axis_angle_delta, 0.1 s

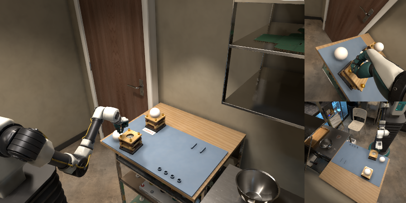R 572 -212 144, 0 1 -100, 99 12 1, 0, tips 15 43 123, 23 52 125, 6 52 124, -10 41 61, -21 40 56. Base. Camera -408 -854 983, 81 34 -48, 37 -93 -5

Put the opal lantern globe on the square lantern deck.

position: 2.4 2.3 1.0; rotation: -0.04 0.05 1.00 8.0; gripper: 3.5; thumb: -0.1 -3.0 0.3; index: 0.3 2.8 0.3; middle: 0.1 2.4 0.3; ring: 0.0 0.0 0.2; little: 0.0 0.0 0.2
base: 0.0 0.0 0.0
